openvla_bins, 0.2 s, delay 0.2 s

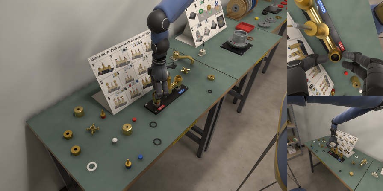R 66 -16 1105, 0 73 69, 26 66 -70, 37, tips 0 -31 159, 15 29 160, -15 30 160. Camera 844, 0 -73 -69

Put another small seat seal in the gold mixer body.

138 112 105 128 128 128 61 128 128 128 128 128 128 128 128 128
